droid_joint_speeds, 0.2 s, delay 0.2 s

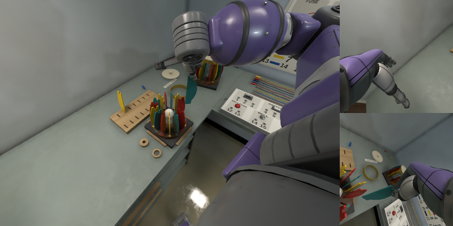R joints 121 80 -99 140 49 -112 84, 363 -383 288, -11 -35 -93, 77 -62 14, 0, tips 15 41 124, 16 53 125, 6 45 63, -10 43 56. L joints 100 65 -46 119 76 -100 45, 448 271 412, 0 0 -100, -100 0 0, 96, tips 15 12 123, 21 -106 124, 4 -106 125, -13 -107 122. Torso joints 490. Base. Head -41 49. Camera 113 -51 558, 49 -42 -76, -65 -76 0

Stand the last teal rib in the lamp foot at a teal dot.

[-0.27, -0.03, -0.14, -0.04, -0.28, 0.16, 0.19, 1.00, 0.006, 0.001, -0.004, 0.000, 0.000, 0.000, 0.000, 0.000, 0.000, 0.000, 0.000, 0.000, 0.00, 0.00, 0.00, 0.00, 0.00, 0.00, 0.00, 0.00, 0.000, 0.000, 0.000, 0.000, 0.000, 0.000, 0.000, 0.000, 0.000, 0.000, 0.000, 0.000, 0.000, 0.000, 0.000, 0.00, 0.00, 0.00]
